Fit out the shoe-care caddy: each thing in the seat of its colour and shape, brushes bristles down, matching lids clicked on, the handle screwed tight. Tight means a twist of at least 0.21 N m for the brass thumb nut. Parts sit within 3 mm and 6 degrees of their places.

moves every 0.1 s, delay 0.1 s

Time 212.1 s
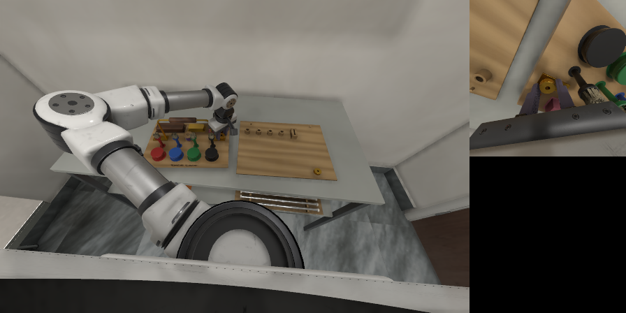C556 R482641368487598514427500432037e430555298 E504556

R500500501507449494500e500502501
R500500500507447494500
R500500500507447493500
R500500500507446493500
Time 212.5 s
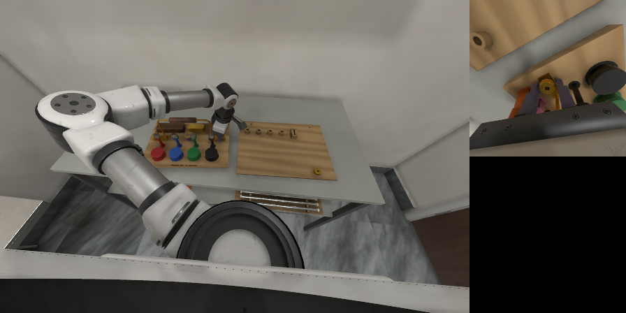C556 R482641368486598513480510403035e430556298 E504556

R500500500508446493500
R500500500507447494487
R500500500505464496500
R500500500502488498500
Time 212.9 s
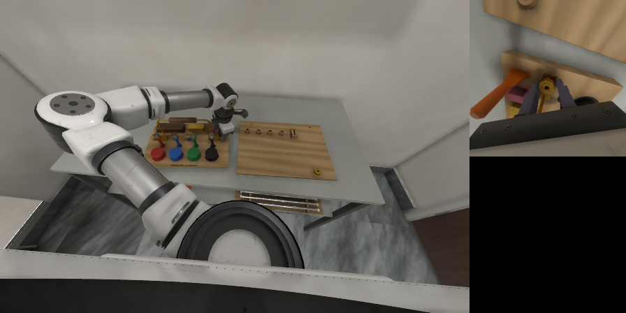C556 R482641368486598513552518417035e430556298 E504556

R500500500498517502500
R500500500495538505500
R500500500493550507500
R500500499493554507500
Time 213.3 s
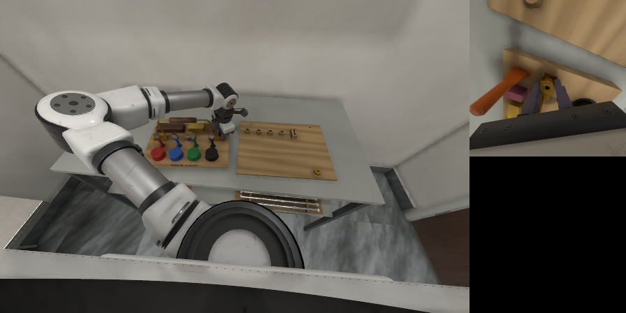C556 R482641368486598513542518411028e430556298 E504556

R500500499492554507500
R500500499492554507500
R501500499492554507500
R501500499493553506500
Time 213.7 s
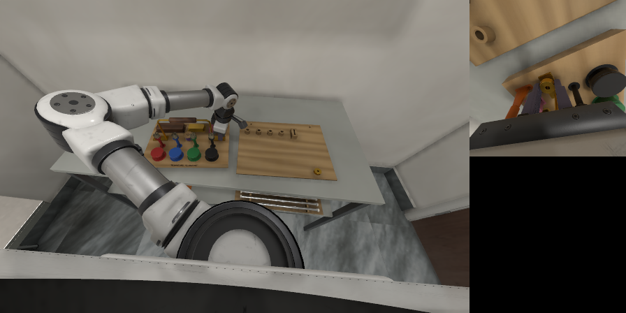C556 R482641368486598513468508406027e430555298 E504556

R500501499494537504500
R500501499497517502500
hold
hold
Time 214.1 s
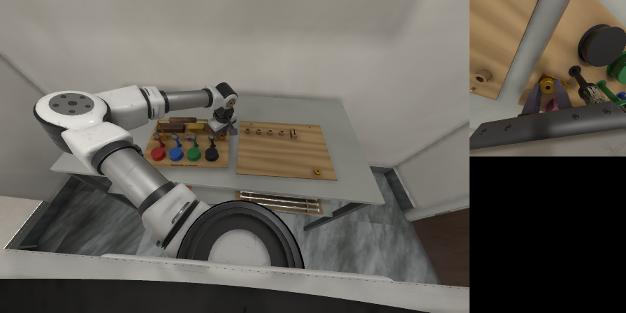C556 R482641368487598514425500434027e430556298 E504556

R500501498499498501510
R500501498500493500508
R500501498502475498500
R500501498505457495500
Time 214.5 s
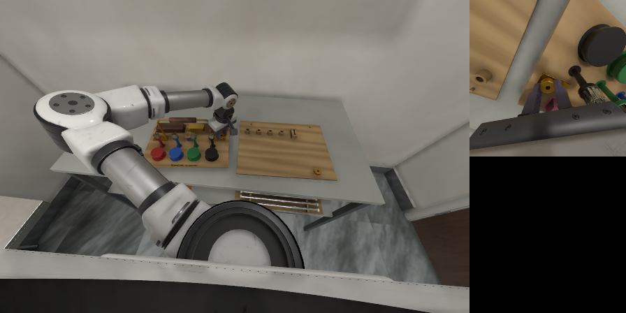C556 R482641368487598514427500432026e430556298 E504556

R500500500507448494500
R500500500507446493500e499504500
R500500501507446493500
R500500501507446493500
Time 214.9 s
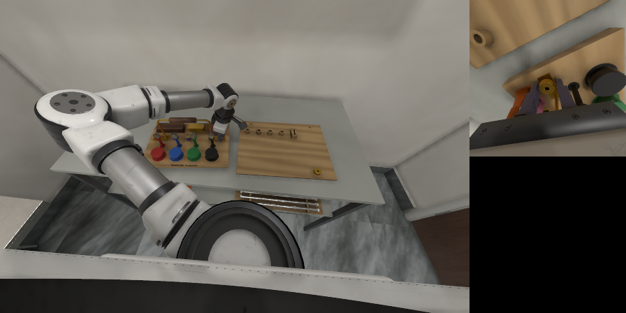C556 R482641368486598513484511402034e430556298 E504556

R500500500508446493500
R500500500507450494487
R500500500504469496500
R500500500501493499500
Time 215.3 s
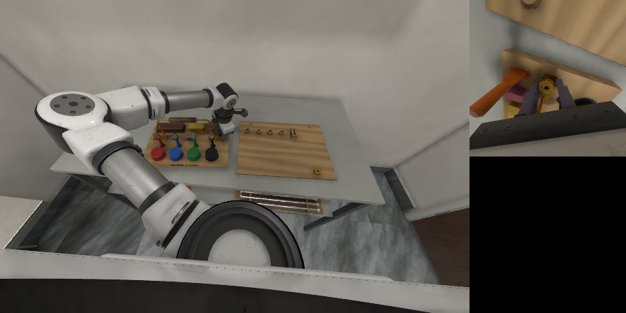C556 R482641368486598513555519418034e430556298 E504556

R500500500497521503500
R500500500494542505500
R500500500493552506500
R500500499493554507500
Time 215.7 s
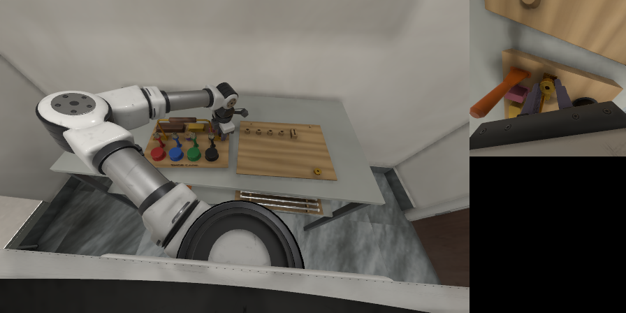C556 R482641368486598513538517409028e430556299 E504556

R500500499493554507500
R500500499492554507500
R500500499492554507500
R500500499493550507510
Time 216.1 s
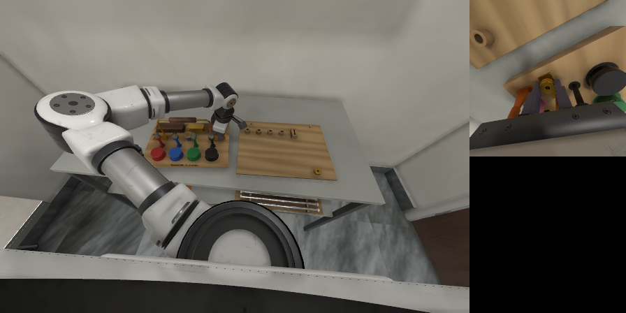C556 R482641368487598513464508407027e430556298 E504556

R500501499496531504508
R500501499498507501500
R500501499502479498500
R500501499505458495500
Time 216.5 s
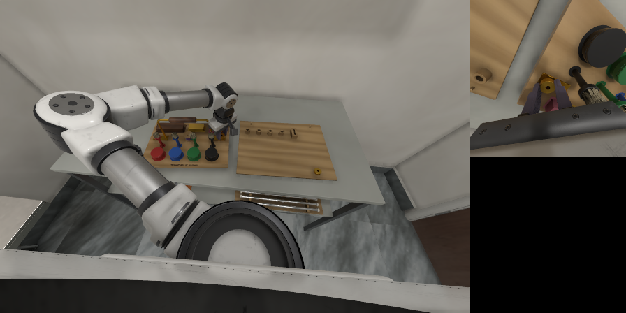C556 R482641368487598514427500431026e430556298 E504556

R500500500507448493500
R500500500507446493500
R500500500507446493500
R500500500507446493500
